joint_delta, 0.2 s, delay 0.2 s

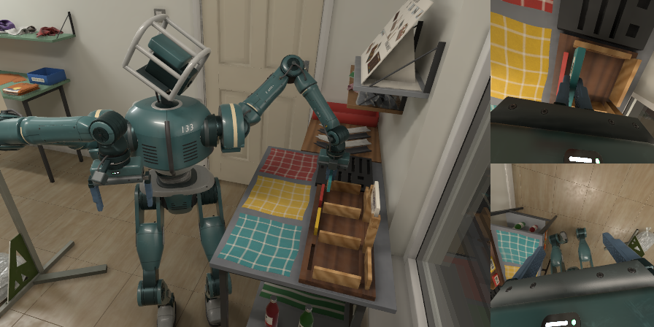R joints 122 32 -94 101 -61 98 -110, 403 -105 1101, 0 0 -100, 0 -100 0, 110. L joints 38 137 -85 113 -74 55 -52, 68 614 890, -17 9 -98, 45 89 0, 11. Torso joints 342. Base. Camera 1103 71 1629, -84 16 -52, 17 99 2

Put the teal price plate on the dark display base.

R499501499501499498500500 L445439632553477542658489 T501 B500500500
